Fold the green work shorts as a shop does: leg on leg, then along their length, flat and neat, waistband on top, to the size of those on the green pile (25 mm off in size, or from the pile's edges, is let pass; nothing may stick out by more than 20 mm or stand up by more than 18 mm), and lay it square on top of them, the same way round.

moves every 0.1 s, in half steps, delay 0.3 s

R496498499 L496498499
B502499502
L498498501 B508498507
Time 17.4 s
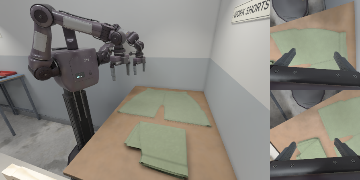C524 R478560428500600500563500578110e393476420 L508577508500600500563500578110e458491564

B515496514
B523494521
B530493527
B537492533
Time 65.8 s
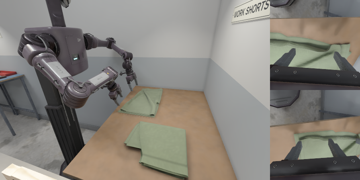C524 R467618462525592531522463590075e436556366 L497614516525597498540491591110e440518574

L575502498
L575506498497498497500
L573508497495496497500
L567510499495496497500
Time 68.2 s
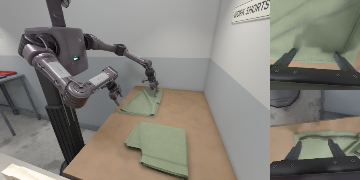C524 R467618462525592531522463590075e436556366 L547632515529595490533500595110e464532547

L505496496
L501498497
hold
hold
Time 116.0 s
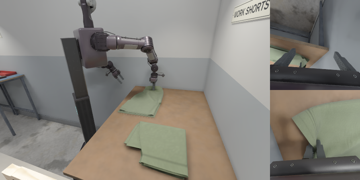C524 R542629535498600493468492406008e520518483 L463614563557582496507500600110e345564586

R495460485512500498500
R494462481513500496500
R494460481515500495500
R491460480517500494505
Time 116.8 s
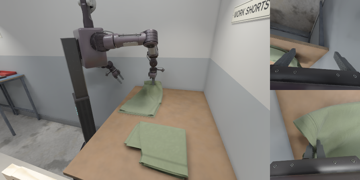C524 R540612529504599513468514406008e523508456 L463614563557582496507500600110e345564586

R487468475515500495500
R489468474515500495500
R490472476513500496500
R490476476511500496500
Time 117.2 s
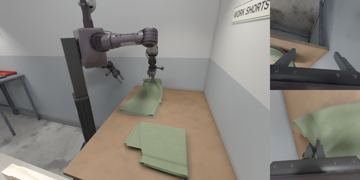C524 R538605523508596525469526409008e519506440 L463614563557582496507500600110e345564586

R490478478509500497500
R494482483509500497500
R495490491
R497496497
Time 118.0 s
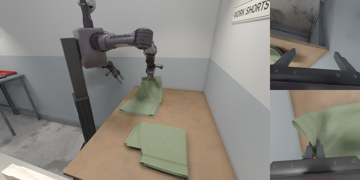C524 R536597515513591539470541414008e510507421 L463614562557582496507500600110e345564586

R496498499
R496498501
hold
hold
hold
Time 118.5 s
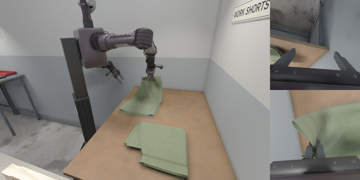C524 R536597515513591538470540414008e510507421 L463614562557582496507500600110e345564586

hold
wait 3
B499499500
B495495500
B487488500
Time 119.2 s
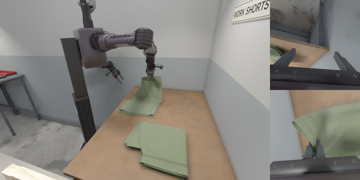C524 R535597515513591538470540413008e510507421 L463614562557582496507500600110e345564586

R496496495 B477479500
B468472501
B461466501
B457461500
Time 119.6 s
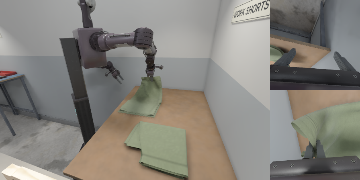C524 R534597512513592538470540413008e509507417 L462614559557582495507501600110e344564583

B455459500
B455459501
B457461501
B461465501
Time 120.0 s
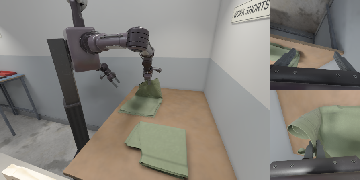C524 R526596488513591538470541414008e502507396 L454614535557582496507500600110e337564562

B467471501
B474477500
B483485500
B492493500
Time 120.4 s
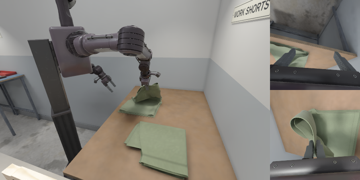C524 R519596464513591539471541414008e495507372 L447614510557582496506500600110e329564536

hold
hold
hold
hold
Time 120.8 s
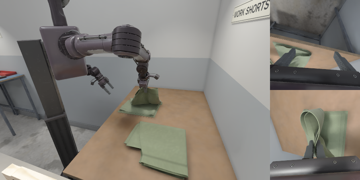C524 R517596455513591539471541414008e492507362 L444614502557582496506500600110e326564526

hold
hold
hold
hold
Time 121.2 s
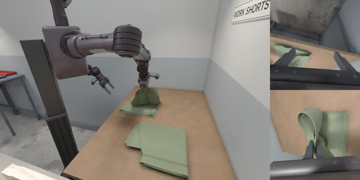C524 R517597457513592538471540413008e492507362 L445614503557582496506500600110e326564526

L498500501
hold
hold
hold
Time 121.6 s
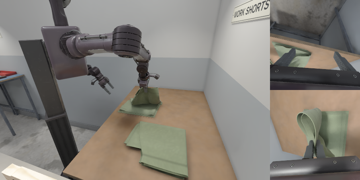C524 R517597456513591538471540413008e492507361 L445614503557582496506500600110e326564526

hold
hold
hold
R495500491506500498500
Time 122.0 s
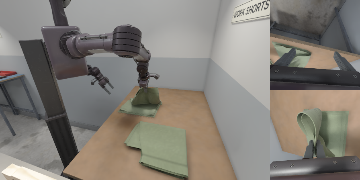C524 R517597456513591538471540413008e492507361 L444614503557582496506500600110e326564526

R492502482509500497500
R488502477511500496500
R487504475513500496500
R489508474515500493500
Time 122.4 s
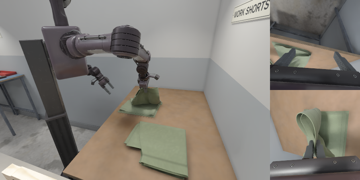C524 R517597455513590541471543414008e491507360 L445614503557582496506500600110e326564526

R489510472516500492500
R487512473519500494500
R484514472520500496500
R486514471519500494500
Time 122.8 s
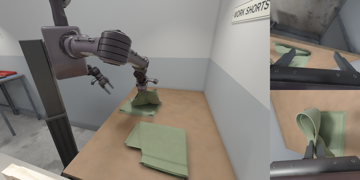C524 R515599449517585550473553419008e483510350 L444614503557582496506500600110e326564526

R487516473521500493500
R487518473521500493500
R489520472518500492500
R489522474516502492500e486496490
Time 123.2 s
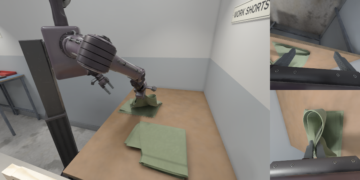C524 R512602443520576562476565428008e471513341 L445614503557582496506500600110e326564526

R488524477517502494500e499494498
R488526477515500495500e507498502
R490528478515500495500e515502506
R489528480515500495500e520508510
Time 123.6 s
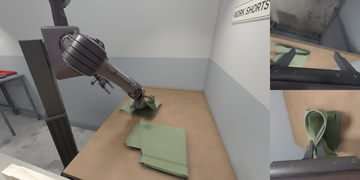C524 R510607437525566571479576438008e465513337 L445614503557582496506500600110e326564526

R490526482515500495500e523510513
R490524484513500494500
R491524486511500494500
R492522490509500497500
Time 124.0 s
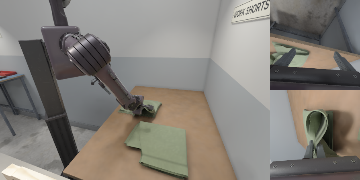C524 R508614432527556579482583447008e467513338 L445614503557582496506500600110e326564526

R493518492508500497500e515520514
R496510495e502512506
R497502499502500499500
hold
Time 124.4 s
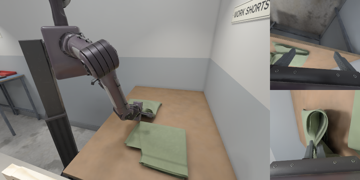C524 R507620430528548583485588454008e473517342 L445614503557582496506500600110e326564526

hold
hold
hold
hold
hold
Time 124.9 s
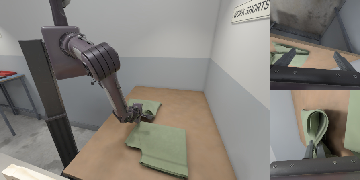C524 R506621429528547584485588455008e473519342 L445614503557582496506500600110e326564526

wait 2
R491494505
R484492508
R482492508
R482494510
R482494510
R482494510
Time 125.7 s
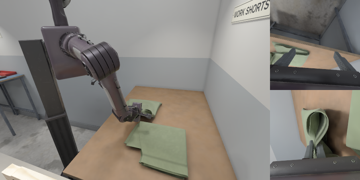C524 R505620430528547583485588455008e473518342 L445614503557582496506500600110e326564526

R485496507
R489498504
R490500501498500501500
R493502498496500501500
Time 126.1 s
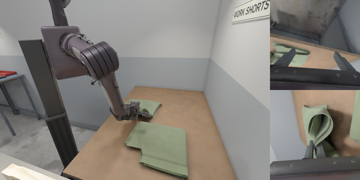C524 R502619432528547583485588455008e473518342 L445614503557582496506500600110e326564526

R499506496494500502500
R502510493491500503500
R505516490489500504500
R507518489491500503500
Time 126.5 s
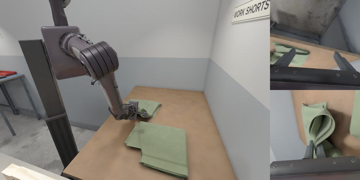C524 R500619432528549583484587454008e472518342 L445614503557582496506500600110e326564526

R507516489490500501500
R505512490490500501500
R506510492491500503500
R508510491491500503500
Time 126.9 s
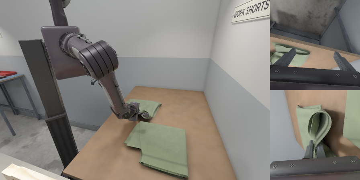C524 R501623430527555579482583448008e472517341 L445614503557582496506500600110e326564526

R508510491492500503500
R506508492492502503500
R506506492492500503500
R506506492494500502500
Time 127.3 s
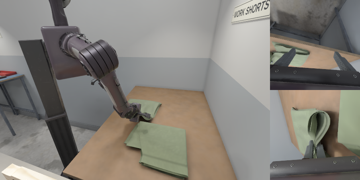C524 R503626428525561575480579442008e472517341 L445614503557582496506500600110e326564526

R504506492494500502500
R503504495
R501500497497500499500
hold
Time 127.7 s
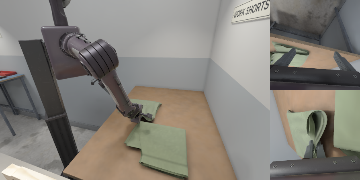C524 R505628426524565572479576438008e472517341 L445614503557582496506500600110e326564526

hold
hold
hold
hold
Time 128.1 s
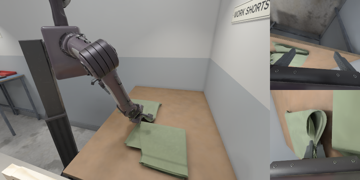C524 R506628426524567570479574437008e472517341 L445614503557582496506500600110e326564526

hold
R498498501500500500510
R498498501500500500508
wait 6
R497498499500500500507
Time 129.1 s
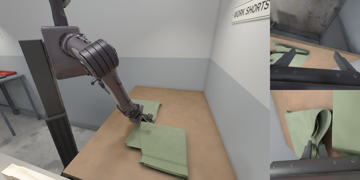C524 R506628426524567570479574437016e472517341 L445614503557582496506500600110e326564526

hold
R498500501
hold
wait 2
R498498501500500500505
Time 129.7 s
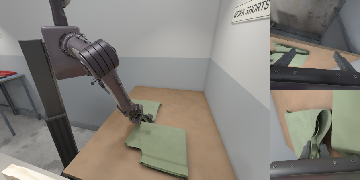C524 R506629425524567570479574437023e472517341 L445614503557582496506500600110e326564526

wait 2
R497498499
R495496497
R494494496
R496494493
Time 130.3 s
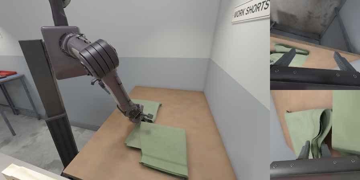C524 R506629426524567570478574437028e472517342 L445614503557582496506500600110e326564526

R495494491
R494492487498500501503
R492488482
R491484480498500501500
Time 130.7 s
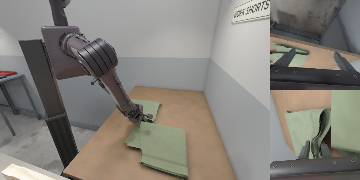C524 R506628424524567570478574437028e472516341 L445614503557582496506500600110e326564526

R489484479
R489482479497500499503
R490482476496500499503
R490482478496500501504
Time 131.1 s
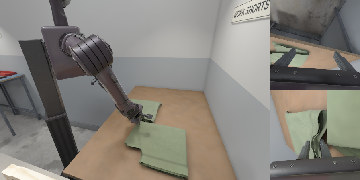C524 R504626420523568569478573436028e468513339 L445614503557582496506500600110e326564526

R489480480494500502500
R490478482492500503504
R490476484491500503500
R491472486489500504500
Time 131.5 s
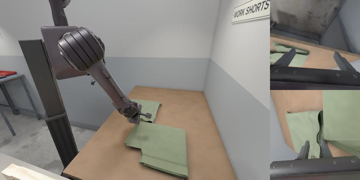C524 R503622415523570568478572434031e463509336 L445614503557582496506500600110e326564526

R490470484489500504500e465482489
R489470485489500504505
R489468487489500504500
R490468489491500503500
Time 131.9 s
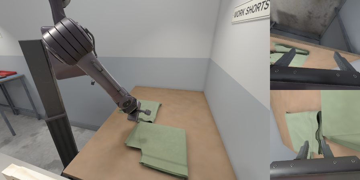C524 R501617411522575562476566429035e457503333 L445614503557582496506500600110e326564526

R494478494494500502500
hold
hold
hold
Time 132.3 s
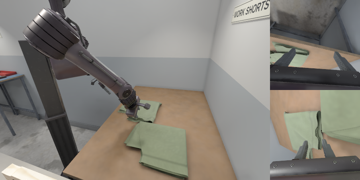C524 R499610408520580556474559424040e449499331 L445614503557582496506500600110e326564526

hold
hold
R499498503
hold
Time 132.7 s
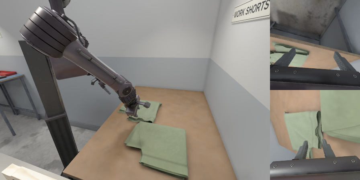C524 R499609408519581555474559423040e449499331 L445614503557582496506500600110e326564526

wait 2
R496494501 L498496501
R496484501e500486500 L498484501e500486500
R498468501e502470499 L496468501e500468500
R497456499e500460500 L496456501e500460500
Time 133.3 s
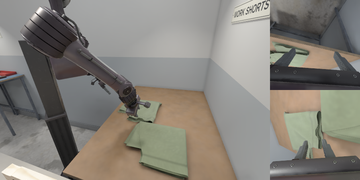C524 R499609408519581555474559423040e449499331 L445614503557582496506500600110e326564526

R496448499e493456498 L496448501e501462497
R496452501e496458499 L498454501e501462497
R499458503e502460499 L497460499e502460499
R498460501e503460501 L498460501e501460502
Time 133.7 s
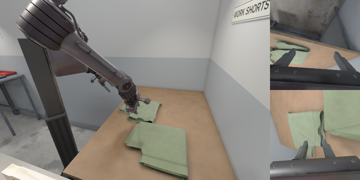C524 R499603408519581555474559423040e448493331 L445608503557582496506500600110e326559526

R498460501e500462500 L498460501e500460500
R496458501e500460500 L496458501e500460500
R496460501e503462501 L496462499e500460500
R496472499e509466501 L496472501e499460503
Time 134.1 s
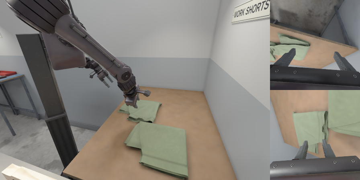C524 R499593408519581555474559423040e448483331 L445598503557582496506500600110e326550526

R498488501 Le501476502
hold
hold
hold
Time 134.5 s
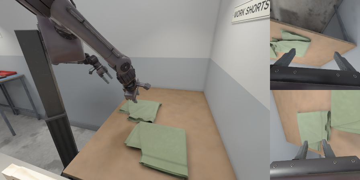C524 R499585408519581555474559423040e448475331 L444590503557582496507500600110e326541526

hold
hold
L499498498
L504500492497500499500
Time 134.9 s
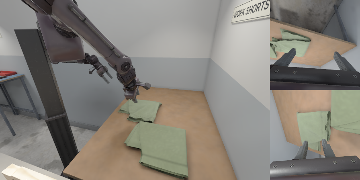C524 R499585408519581555474559423040e449475331 L445590503557582496506500600110e326540526

L511500484493500498500e513508502
L517500475489500497500e521512506
L523500469486500496500e525516506
L527502459484500497500e532522506
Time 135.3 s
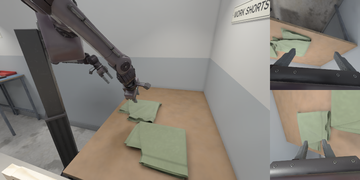C524 R499585408519581555474559423040e449474331 L446590502557582495506502600110e327541525

L530500450480500496500e540524508
L533498442478502497500e547524509
L535498435476504497500e556524511
L535498429475506500500e563524513
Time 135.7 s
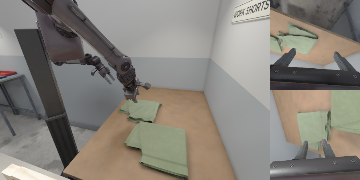C524 R499585408519581555474559423040e449474331 L452590493559579486506513599110e333544527

L534496425476508504500e572522514
L529496423477508506500e577518516
L523498423477510508500e580514520
L515500425480512511500e587508520
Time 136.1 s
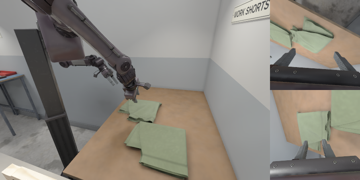C524 R499585408519581555474559423040e449474331 L460590478559575470509531595110e345550529

L508504430484514516500e591500520
L501510439489514518500e594492521
L495516453494512521500e594484521
L491520467499510523500e594478521
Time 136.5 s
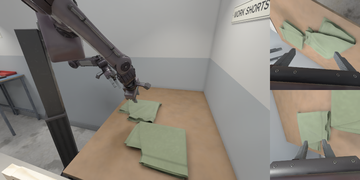C524 R499585408519581555474559423040e449474331 L466590461550573454514546588110e363553533

L487524481504508526500e590472518
L485530499509506527500e588464517
L486532515515504527500e583458516
L487530532519500525500e578456512
